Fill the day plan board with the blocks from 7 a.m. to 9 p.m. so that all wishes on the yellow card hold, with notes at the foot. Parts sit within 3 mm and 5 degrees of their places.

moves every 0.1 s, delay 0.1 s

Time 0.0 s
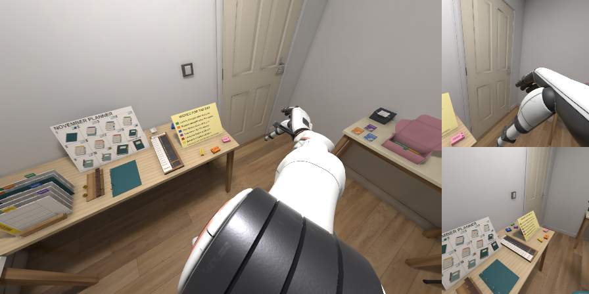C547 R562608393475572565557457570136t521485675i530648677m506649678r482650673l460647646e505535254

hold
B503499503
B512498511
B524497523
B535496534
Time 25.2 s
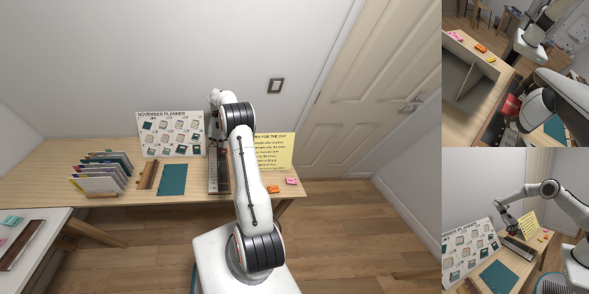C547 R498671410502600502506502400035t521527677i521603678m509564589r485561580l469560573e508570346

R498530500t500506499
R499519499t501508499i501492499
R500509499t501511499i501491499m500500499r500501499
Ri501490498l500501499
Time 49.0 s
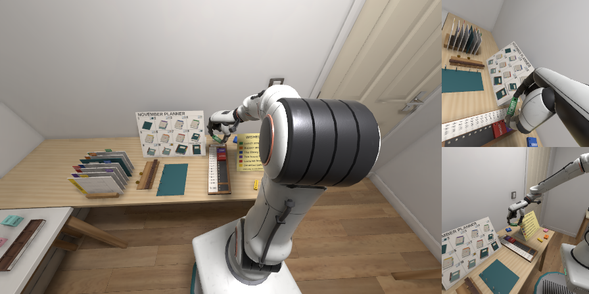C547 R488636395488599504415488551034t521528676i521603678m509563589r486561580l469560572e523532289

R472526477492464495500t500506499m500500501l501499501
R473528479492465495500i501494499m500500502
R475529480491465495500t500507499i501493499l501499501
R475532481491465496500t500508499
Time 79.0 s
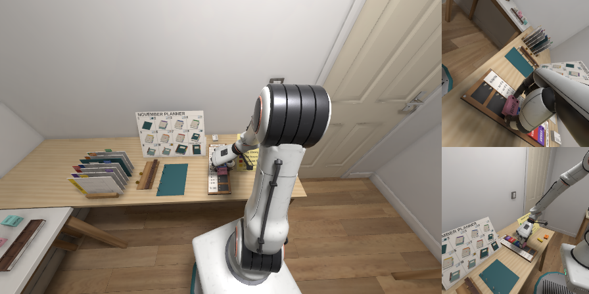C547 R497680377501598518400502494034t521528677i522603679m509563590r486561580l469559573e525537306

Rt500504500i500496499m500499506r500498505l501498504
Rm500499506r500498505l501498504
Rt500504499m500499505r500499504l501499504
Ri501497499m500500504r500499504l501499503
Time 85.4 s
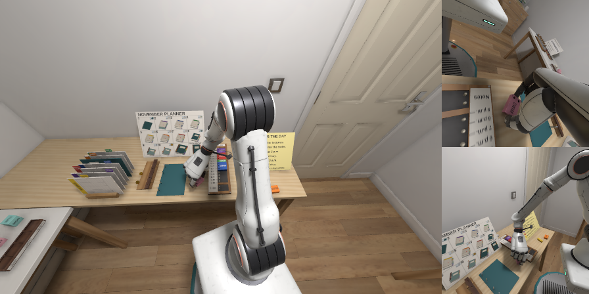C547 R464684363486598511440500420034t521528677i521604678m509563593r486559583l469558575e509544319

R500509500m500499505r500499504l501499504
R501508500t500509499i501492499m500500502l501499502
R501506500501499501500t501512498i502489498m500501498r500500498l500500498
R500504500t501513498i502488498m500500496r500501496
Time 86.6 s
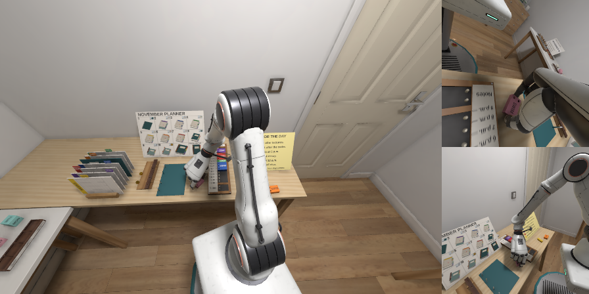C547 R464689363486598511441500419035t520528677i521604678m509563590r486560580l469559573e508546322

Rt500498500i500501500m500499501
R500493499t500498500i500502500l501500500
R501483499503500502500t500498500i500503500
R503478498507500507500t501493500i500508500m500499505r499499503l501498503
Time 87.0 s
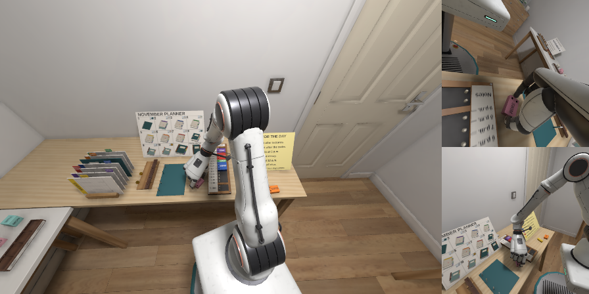C547 R464685363487598512441501419038t520525676i521606678m509562591r487560581l469558574e509544319

R505483497509499513500t501488500i500513500m500500509r499499505l501498505
R505492497509498514500t501487500i500514500m500500509r499499505l500499504
R504500498507498512500m500500508l500500503
R503504499504499508500m500500505r500500503l500500502
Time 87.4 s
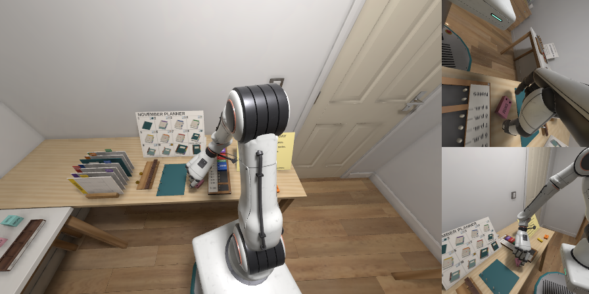C547 R464681363469592523442501418058t521512677i521621678m509562602r486559586l469556579e514540313

Rm500500504r500500503l501500502
Rr500500503l501500502
Rr500500503l501500502
Rr500500503l500500502
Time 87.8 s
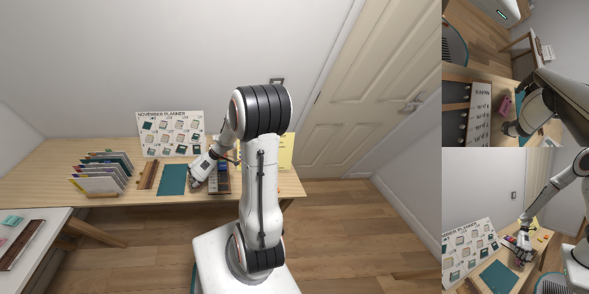C547 R465681363466591524442500418060t521510677i521622678m509562605r486559590l470556581e515541314

R500503499t500506500i500496500r500498504l500500503
R500508499500499501500t500512500i500490500
R500511499t500512500i500490500
R500511500t500511500i500489500
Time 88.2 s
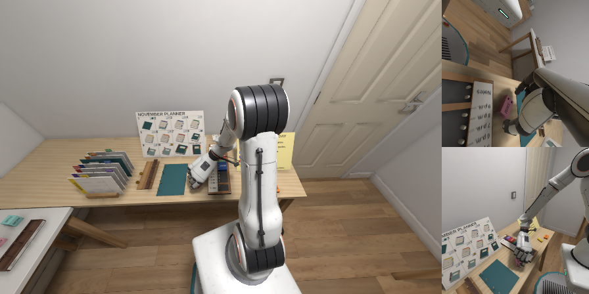C547 R464685363465591524443499418046t521520677i521614678m509562605r486557594l469556584e514542317

R500510500t500509500i500489500
R500508500501499500500t500502500i500495499r500500499
R501505499t501515498i502483497m500500497r500501497l501500498
R501503499t500501500i500499500m499500500r500501500l501500500
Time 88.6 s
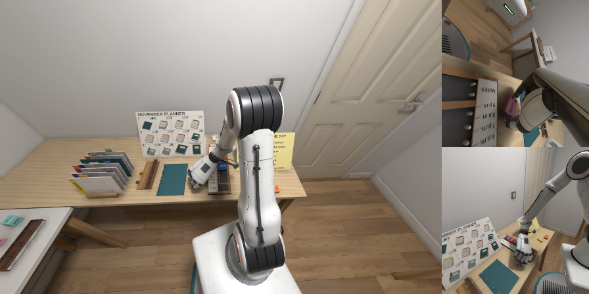C547 R464688363464590524444500417033t521528676i522604678m509562605r486557593l469556584e514544319

R501502499t500505499i500494499
Rt502516497i502483497m500500497r500500497l500500498
Rt503526494i503473493l501500496
Rt503524495i503476495m500500495r500500496
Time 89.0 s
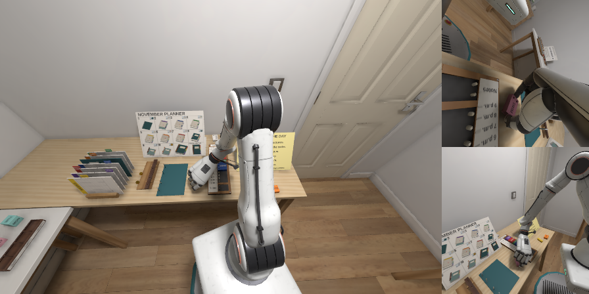C547 R464689363464590524444500417031t521529676i522602678m509562602r486557590l470556581e513544320

Ri502477495m500500495r500500496l501501496
Rt502521496i502479496r500501496
Rt502519496i502481496m500500496r500501496l500501497
R501494500t502517497i502483497m500500496r500501496l500501497
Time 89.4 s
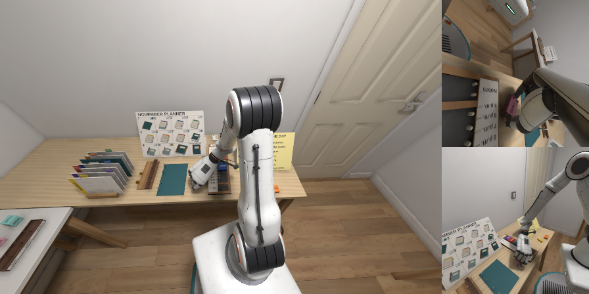C547 R464689363465590524444500417032t521529676i521602678m509562596r486558586l470557577e513544320

R502483500500501500500t502515498i502485498m500500496r500501496l500501497
R508474502500506500500t501513498i502486498m500500496r499501496l500501497
R516470505500514500500t500512498i501487497m500501496l500501497
R527474510500522501500t500510499i501489498r499502498l500501498
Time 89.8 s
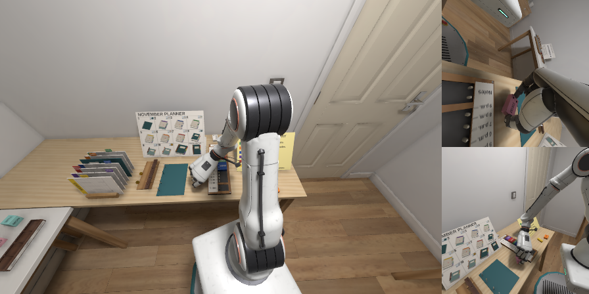C547 R468679364467590528435500424032t522529676i522603678m509562591r486559581l469559573e517539311

R537482513500528501500t500508499i501491498m500502498r500502498
R543491516500532500500i501492499
R543498516500532499500r500501499
R540503515500530499500t501510499i501491499
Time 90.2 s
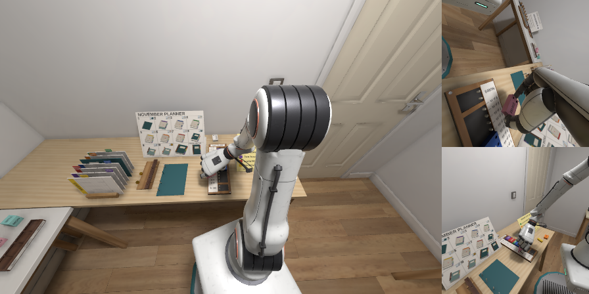C547 R486675372482590539409499459034t521528677i521603678m509564589r486560580l469559572e523535300

R534507513500527499500
R525510510500522499500
R516513506501516499500t500508499i501492499
R508511502501509498500t500507499i501493499
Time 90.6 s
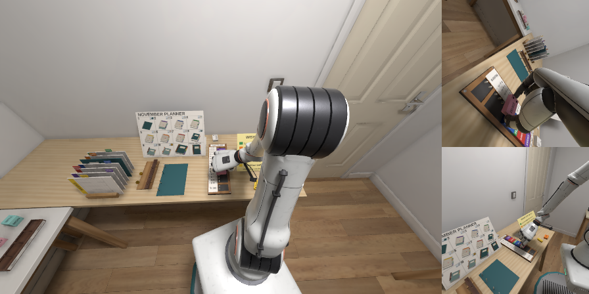C547 R498679377495590542400498492034t522528677i521603678m509564589r486561579l469559572e526535299

R503506500t500506499i501494499m500500501
Rt500505499i500495499m500499502r500500501l501500501
R500500500500500500500m500499503r500500502l501499502
Rt500506499i500494499
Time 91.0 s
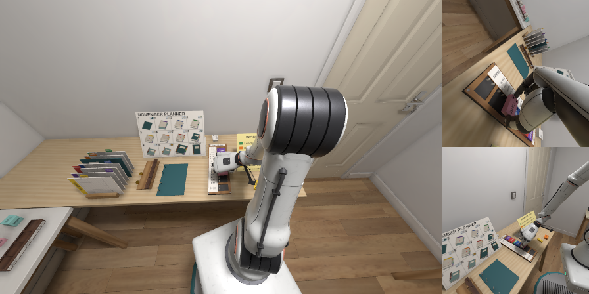C547 R499680377497590543400500495034t521528677i521603678m509563591r486560581l469559573e526535299

Rt500509499i501491499m501500500
Rt500510498i501490498m500501498r499501499l500501499
R499502500501499500500t500511498i501489498r499501498
R498504501t501510499i501490499
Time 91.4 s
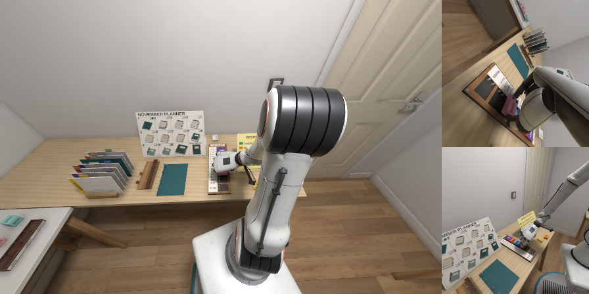C547 R499681377497590543400500494033t521529676i521602678m509564590r485561581l469559573e526535300

R499505501i501491499m500500499
R500504500
R500502500t500508499i501492499l500500499
R500502501t500506499i501494499m500500501l501500500
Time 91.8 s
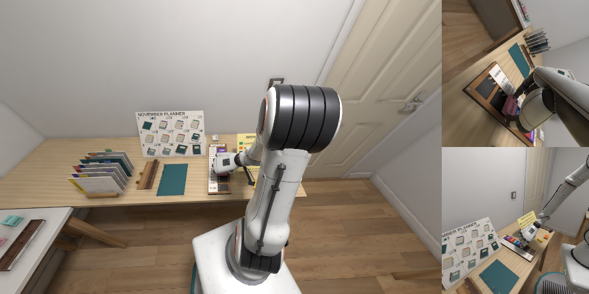C547 R498683377497590543400500494034t521528677i521603678m509564589r485561580l469560573e526536302

R500504501t500505499i501495499m500499503r500499502l501499502
R500505500t500504499i501496499m500499504r500498504l502498503
R500505500i500497499m500499505r500498505l501498504
R500504500t500507499i500494499m500499504
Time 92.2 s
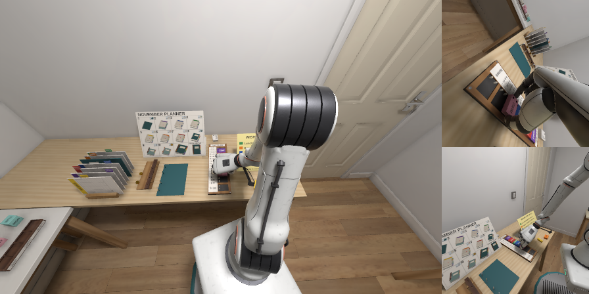C547 R498685378497590543400500494034t521528676i522603678m509563594r485559584l469558576e526536304

R500503499t501511499i501490499m500500501r500501500l501500500
R500502499t501515498i502485498m500501498r500501497l501501498
Ri502485497m500501496r500501496l500501497
Rt501512498i501488497m500500496r500501496
